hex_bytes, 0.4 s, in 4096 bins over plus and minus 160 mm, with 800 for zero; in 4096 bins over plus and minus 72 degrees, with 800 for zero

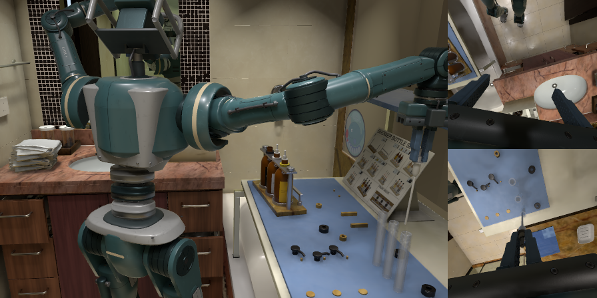R 444 252 811, -4 100 -1, 100 4 -1, 11. L -308 48 1436, 0 100 0, -90 0 43, 110. Base. Camera 1462, 0 28 96, 100 0 0

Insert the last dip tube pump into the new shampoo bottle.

AF64E285C7F68087FEEBF800800800800800800000800800800
